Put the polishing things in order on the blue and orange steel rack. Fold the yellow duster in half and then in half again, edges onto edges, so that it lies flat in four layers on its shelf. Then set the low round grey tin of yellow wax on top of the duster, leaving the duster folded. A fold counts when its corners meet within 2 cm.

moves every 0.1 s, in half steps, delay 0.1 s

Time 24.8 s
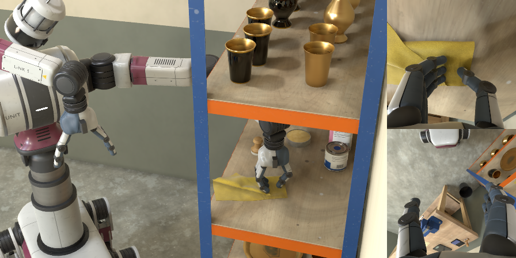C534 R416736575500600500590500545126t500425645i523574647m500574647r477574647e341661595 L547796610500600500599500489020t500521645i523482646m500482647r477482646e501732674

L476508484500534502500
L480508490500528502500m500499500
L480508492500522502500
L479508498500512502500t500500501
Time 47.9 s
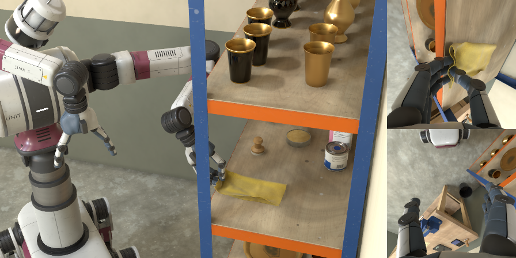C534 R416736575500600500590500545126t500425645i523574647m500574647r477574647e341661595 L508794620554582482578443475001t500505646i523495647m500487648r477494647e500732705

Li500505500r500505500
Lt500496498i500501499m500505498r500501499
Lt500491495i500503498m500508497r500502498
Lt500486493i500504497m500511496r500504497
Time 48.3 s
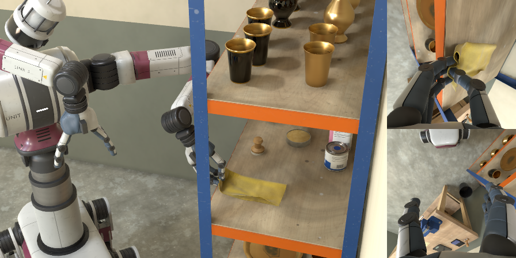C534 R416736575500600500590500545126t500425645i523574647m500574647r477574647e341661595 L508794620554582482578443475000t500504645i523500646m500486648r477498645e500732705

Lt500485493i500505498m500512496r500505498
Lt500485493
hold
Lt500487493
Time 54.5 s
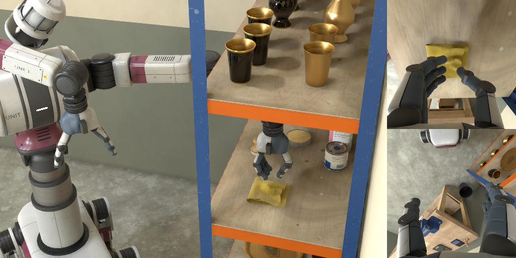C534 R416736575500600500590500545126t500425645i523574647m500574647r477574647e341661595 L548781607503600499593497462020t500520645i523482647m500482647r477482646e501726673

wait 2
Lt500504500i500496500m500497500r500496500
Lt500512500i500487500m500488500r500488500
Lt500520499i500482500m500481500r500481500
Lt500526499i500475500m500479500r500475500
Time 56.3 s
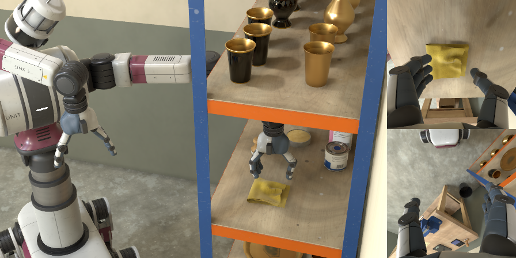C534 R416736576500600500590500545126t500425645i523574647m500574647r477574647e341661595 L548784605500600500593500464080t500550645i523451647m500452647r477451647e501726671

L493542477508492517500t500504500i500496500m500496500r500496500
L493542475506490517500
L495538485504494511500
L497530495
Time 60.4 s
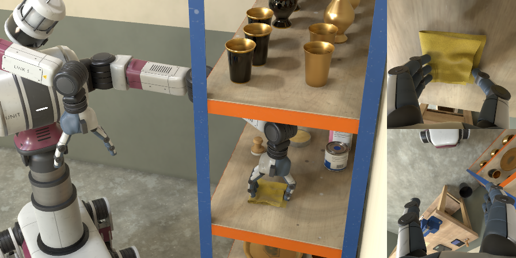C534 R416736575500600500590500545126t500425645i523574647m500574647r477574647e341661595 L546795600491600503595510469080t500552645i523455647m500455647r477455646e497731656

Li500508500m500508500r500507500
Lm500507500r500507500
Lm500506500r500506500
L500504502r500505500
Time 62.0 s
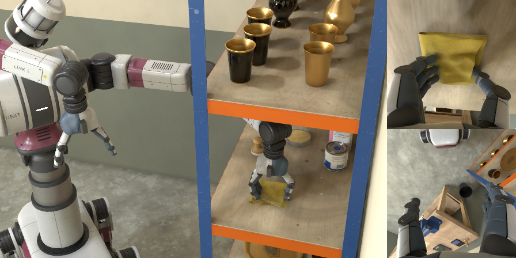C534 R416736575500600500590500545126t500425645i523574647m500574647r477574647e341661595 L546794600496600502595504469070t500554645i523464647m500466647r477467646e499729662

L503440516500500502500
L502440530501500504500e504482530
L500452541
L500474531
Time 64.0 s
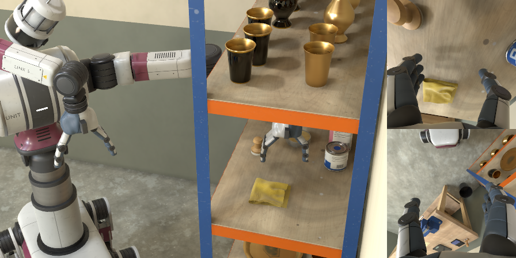C534 R416736575500600500590500545126t500425645i523574647m500574647r477574647e341661595 L563786639497600501599503487114t500567645i523435647m500435646r477434646e502727688

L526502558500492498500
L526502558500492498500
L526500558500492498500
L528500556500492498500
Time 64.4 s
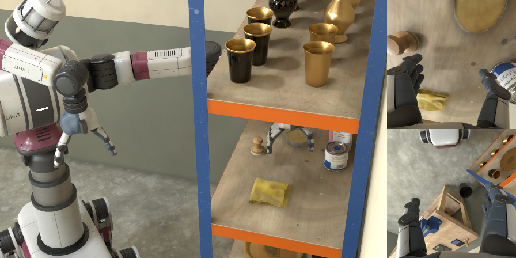C534 R416736575500600500590500545126t500425645i523574647m500574647r477574647e341661595 L568787650498600500600502492115t500567645i523435647m500435646r477434646e502727693

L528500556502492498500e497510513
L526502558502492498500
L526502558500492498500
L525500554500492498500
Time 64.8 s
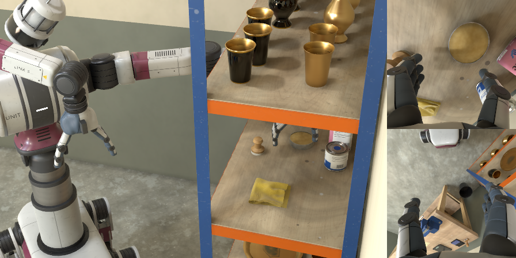C534 R416736575500600500590500545126t500425645i523574647m500574647r477574647e341661595 L574787664499600500600501499115t500567645i523435647m500435646r477434646e502729695

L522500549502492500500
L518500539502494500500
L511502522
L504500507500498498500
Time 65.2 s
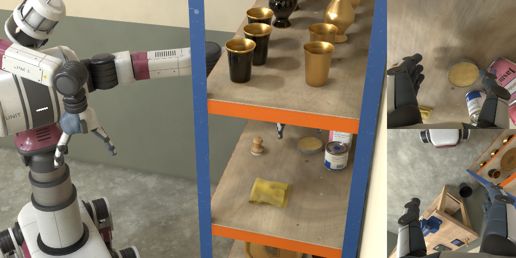C534 R416736575500600500590500545126t500425645i523574647m500574647r477574647e341661595 L578787672499600500600501503115t500567645i523435647m500435646r477434646e502729694

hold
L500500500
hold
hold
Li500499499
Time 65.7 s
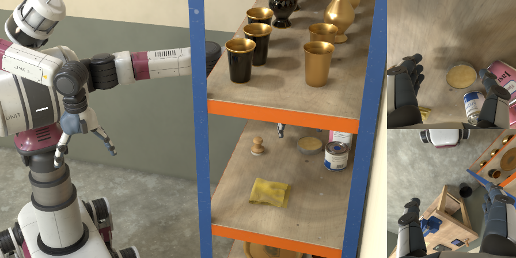C534 R416736575500600500590500545126t500425645i523574647m500574647r477574647e341661595 L578787672500600500600500504115t500567645i523435647m500435646r477434646e502729695

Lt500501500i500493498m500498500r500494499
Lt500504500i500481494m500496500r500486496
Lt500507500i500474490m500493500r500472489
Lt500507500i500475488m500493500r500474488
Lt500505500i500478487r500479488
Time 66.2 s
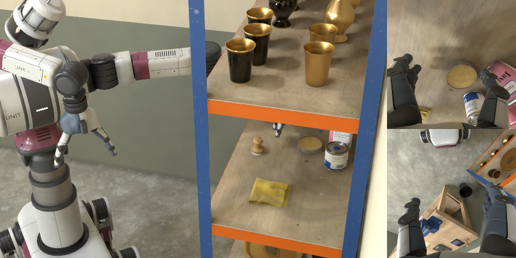C534 R416736575500600500590500545126t500425645i523574647m500574647r477574647e341661595 L578787672500600500600500504126t500573645i523412639m500428646r477411639e502729695

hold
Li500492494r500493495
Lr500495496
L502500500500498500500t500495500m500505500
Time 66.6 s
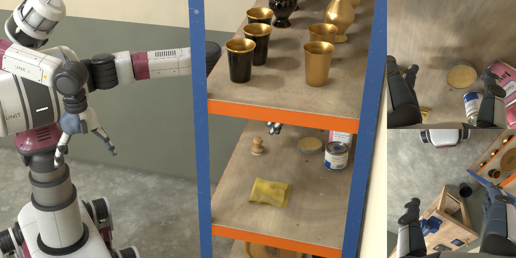C534 R416736575500600500590500545126t500425645i523574647m500574647r477574647e341661595 L578787672500600500600500504126t500576645i523398630m500426646r477398630e502729695

L505500495493482495500m500506500
L508500490488462490500t500495500
L508500488483448487500t500496500m500505500
L509500486481444486500t500499501m500503501
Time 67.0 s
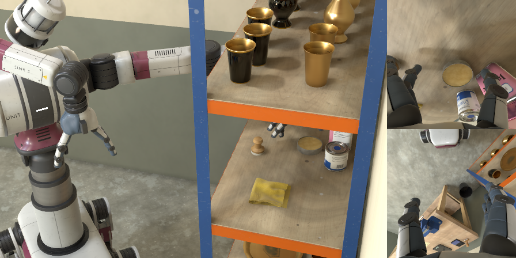C534 R416736575500600500590500545126t500425645i523574647m500574647r477574647e341661595 L580787670509599492594494533118t500569645i523398629m500433647r477398629e501729701

L509500484479442486500t500495502i500502502m500510503r500502502
L509500484479442486500t500499500i500499500m500502500r500499500
L509500484481442486500t500494501i500502502m500510501r500502502
L509502486481442486500t500490502i500506505m500515502r500506505
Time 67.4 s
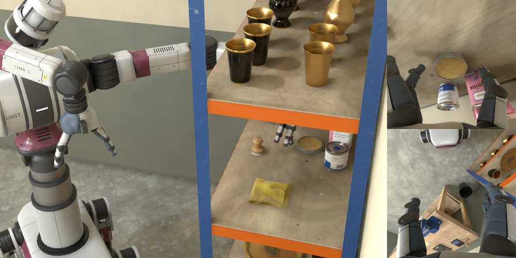C534 R416736575500600500590500545126t500425645i523574647m500574647r477574647e341661595 L582787666525596485571492570108t500566646i523399630m500441648r477399630e498730712

L509502484478442484500t500500499i500501500m500499500r500501500
L511500483478442484500i500496496m500491498r500496496
L509500486483450487500i500494494r500496496
L505502487486460491500
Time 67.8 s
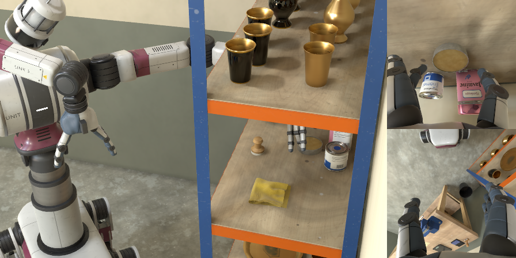C534 R416736575500600500590500545126t500425645i523574647m500574647r477574647e341661595 L585787663541590486538498593112t500566645i523402633m500436647r477402634e496732717

L502502491491476494500i500498498r500496496
L502500498r500496497
hold
Li500498498
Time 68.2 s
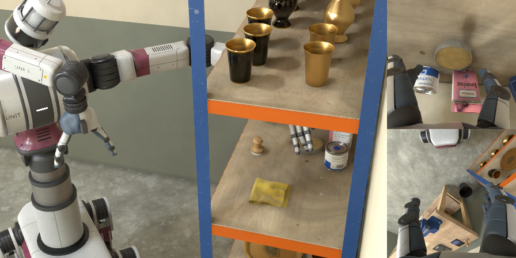C534 R416736575500600500590500545126t500425645i523574647m500574647r477574647e341661595 L585787662543589486531500595114t500567645i523403634m500435646r477401632e496732718

Lr500496497
Li500497497
L500502500t500496500i500493494m500505500
L502512502t500495500
L505524503m500505500
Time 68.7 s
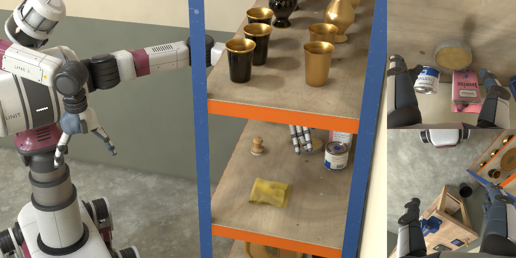C534 R416736575500600500590500545126t500425645i523574647m500574647r477574647e341661595 L585788662543589486531500595108t500564645i523402633m500438646r477399631e496732718

L502530502t500497500m500505500
L502528502t500498500m500505500
L500524502t500498500
L500520500t500497500
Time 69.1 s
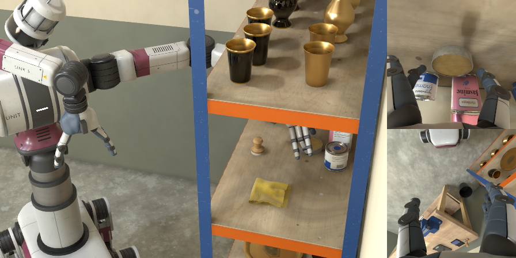C534 R416736575500600500590500545126t500425645i523574647m500574647r477574647e341661595 L586794662543589486531500595100t500561645i523400631m500443646r477399631e497733717

L500512500
L500504500t500499500m500504501
Lt500495501i500500499m500511501r500501500
Lt500499500i500498498m500503500r500499499
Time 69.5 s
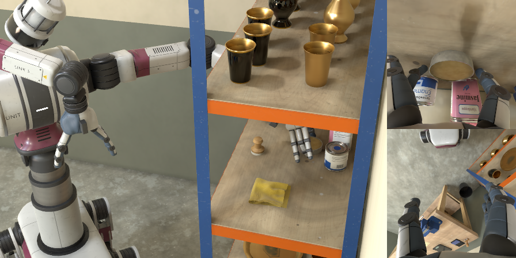C534 R416736575500600500590500545126t500425645i523574647m500574647r477574647e341661595 L586796662543589486531500595094t500559645i523400632m500447647r477399631e497733717

Lt500497500m500502500r500498498
Lt500497499m500504499
Lt500496499m500504499
Lt500496500m500504500
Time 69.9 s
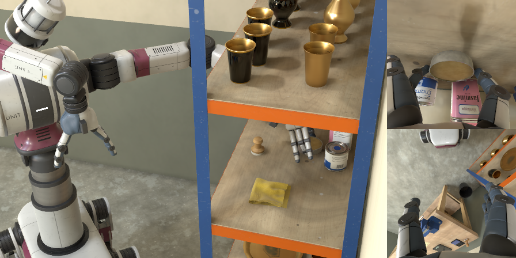C534 R416736575500600500590500545126t500425645i523574647m500574647r477574647e341661595 L586796662543589486531500595084t500555645i523401632m500453646r477400632e497733717

Lt500495500m500505500
Lm500506500
Lt500496500
Lt500500499m500502500
Lt500494500i500498498m500510500r500499499
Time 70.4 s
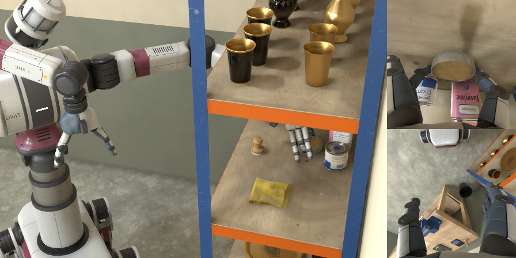C534 R416736575500600500590500545126t500425645i523574647m500574647r477574647e341661595 L586796662543589486531500595079t500552645i523401632m500456646r477400632e497733717

Lt500488500i500501501m500519498r500502501
L500498500t500483500i500505504m500525497r500505504
L500482500i500506505r500506505
L500466500t500481499i500507505m500526496r500505503
L500460500i500506504r500503502
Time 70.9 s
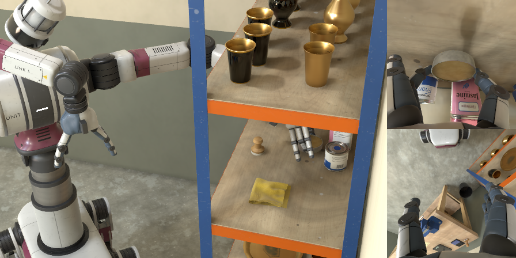C534 R416736575500600500590500545126t500425645i523574647m500574647r477574647e341661595 L586791662543589486531500595075t500551645i523408638m500457647r477409639e496732717

L500462500r500502502
L500478500i500505503r500506503
L500492500i500506503r500504503
Li500506503m500526495r500501501
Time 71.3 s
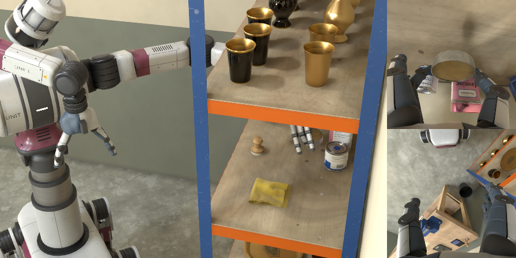C534 R416736575500600500590500545126t500425645i523574647m500574647r477574647e341661595 L586787663543589486531500595075t500550645i523413641m500457647r477415642e496732718

Li500505503
L497498496i500505503
L485492485
L471486469
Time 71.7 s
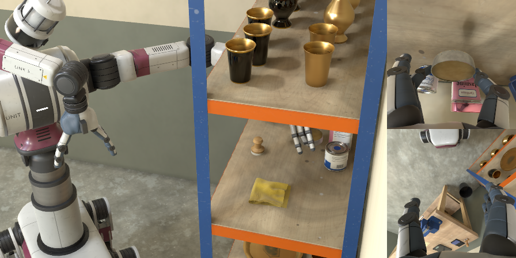C534 R416736575500600500590500545126t500425645i523574647m500574647r477574647e341661595 L584786660543589486531500595075t500550645i523419644m500457647r477413641e496732718

L458482454
L449482441
L445488430
L446494423
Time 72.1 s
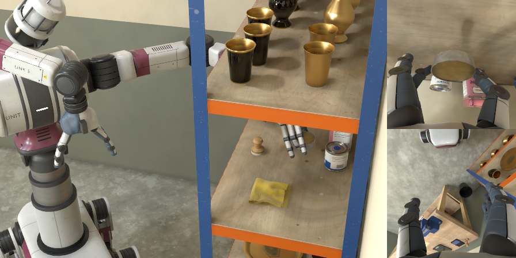C534 R416736575500600500590500545126t500425645i523574647m500574647r477574647e341661595 L573783647544589486531500595075t500550645i523420645m500457647r477413641e496732717

L445498419
L445500419
L445500419
L445500419e511496455
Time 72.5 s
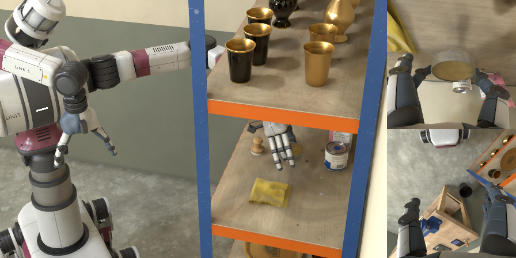C534 R416736575500600500590500545126t500425645i523574647m500574647r477574647e341661595 L563783632544589486531500595075t500550645i523420645m500457647r477413641e499730710

L445500419e510498451
L445500419e512496447
L448502423e509496445
L451508428e509496443
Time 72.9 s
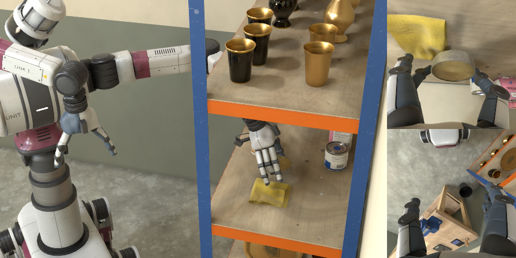C534 R416736575500600500590500545126t500425645i523574647m500574647r477574647e341661595 L549784613543589486531500595075t500550645i523420645m500457647r477413641e501729699

L459520439
L470530451
L481532469
L495528485
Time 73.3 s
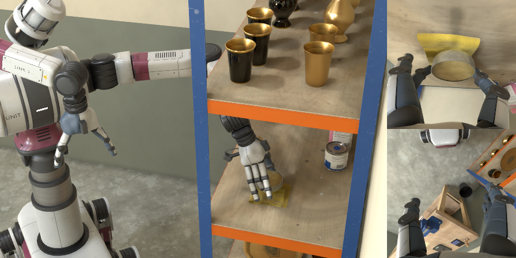C534 R416736575500600500590500545126t500425645i523574647m500574647r477574647e341661595 L544789604543589486531500595075t500550645i523420645m500457647r477413641e502729690

L503522495
L506518499
L506516501
L506514501
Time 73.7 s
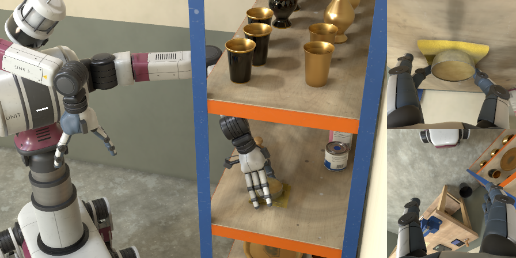C534 R416736575500600500590500545126t500425645i523574647m500574647r477574647e341661595 L545794603543589486531500595075t500550645i523420645m500457647r477413641e502730689

hold
L500502500
hold
hold
Lt500487500m500520497r500499499
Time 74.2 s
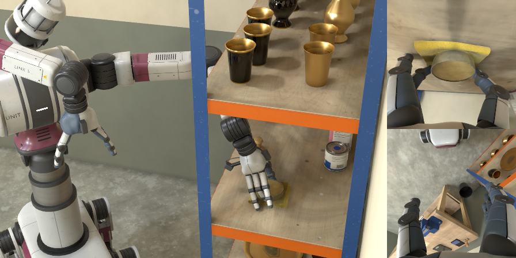C534 R416736575500600500590500545126t500425645i523574647m500574647r477574647e341661595 L545795603543589486531500595076t500551645i523420645m500457647r477413642e502730688

Lt500495500m500507500r500499500
Lt500501500m500499500
Lt500502500m500498500r500499499
Lt500503500m500497500
Lt500504500m500496500r500501501
Lt500506500i500489494m500492500r500492495
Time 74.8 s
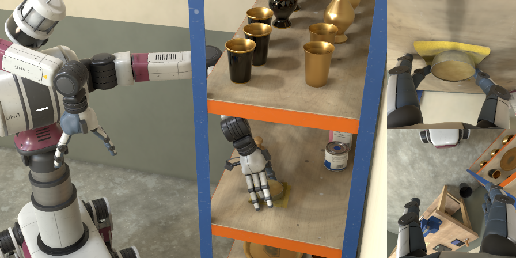C534 R416736575500600500590500545126t500425645i523574647m500574647r477574647e341661595 L545795604543589486531500595082t500553645i523420645m500453647r477413641e502730688

Lt500504500i500487492r500489492
L502498500t500501500i500488492m500496500r500492494
L500480500t500499500i500488491
L498460500i500488491r500496497
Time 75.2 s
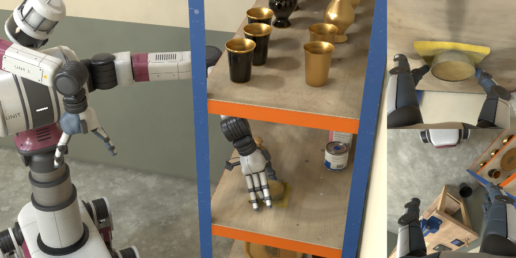C534 R416736575500600500590500545126t500425645i523574647m500574647r477574647e341661595 L545794604543589486531500595091t500556645i523410640m500447647r477406636e502730689

L489448504
L473448508i500493494
L444460517t500499500r500496496
L420476527r500496496
